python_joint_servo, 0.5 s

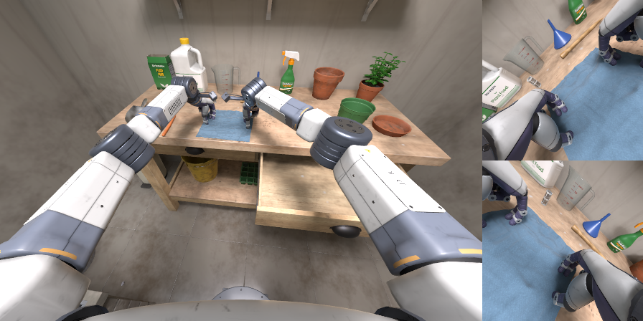R joints 85 2 -83 39 -122 61 -139, 781 -26 174, 0 0 -100, 100 3 0, 37, tips 15 21 124, 24 73 125, 6 73 125, -10 40 66, -22 39 60. L joints 80 11 -60 31 63 -58 -4, 809 158 174, 0 0 -100, -95 32 0, 37, tips 15 -20 124, 24 -72 125, 7 -73 125, -10 -40 66, -22 -39 59. Torso joints 617. Base. Camera 128 0 607, 69 0 -73, 0 -100 0
right.servo_j([1.482, 0.039, -1.447, 0.683, -2.127, 1.062, -2.428])
right.gripper.move(0.037)
right.move_thumb(0.015, 0.021, 0.124)
right.move_index(0.024, 0.073, 0.125)
right.move_middle(0.006, 0.073, 0.125)
right.move_ring(-0.010, 0.040, 0.066)
right.move_little(-0.022, 0.039, 0.060)
left.servo_j([1.397, 0.196, -1.044, 0.534, 1.103, -1.017, -0.065])
left.gripper.move(0.037)
left.move_thumb(0.015, -0.020, 0.124)
left.move_index(0.024, -0.072, 0.125)
left.move_middle(0.007, -0.073, 0.125)
left.move_ring(-0.010, -0.040, 0.066)
left.move_little(-0.022, -0.039, 0.059)
torso.move(0.617)
base.move(0.000, 0.000, 0.000)

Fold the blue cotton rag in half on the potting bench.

right.servo_j([1.481, -0.005, -1.440, 0.586, -2.112, 1.034, -2.480])
right.gripper.move(0.022)
right.move_thumb(0.015, 0.028, 0.125)
right.move_index(0.024, 0.066, 0.125)
right.move_middle(0.006, 0.064, 0.126)
right.move_little(-0.021, 0.039, 0.060)
left.servo_j([1.424, 0.131, -1.030, 0.394, 1.122, -0.987, -0.140])
left.gripper.move(0.021)
left.move_thumb(0.015, -0.027, 0.124)
left.move_index(0.024, -0.062, 0.125)
left.move_middle(0.007, -0.064, 0.125)
left.move_ring(-0.010, -0.040, 0.067)
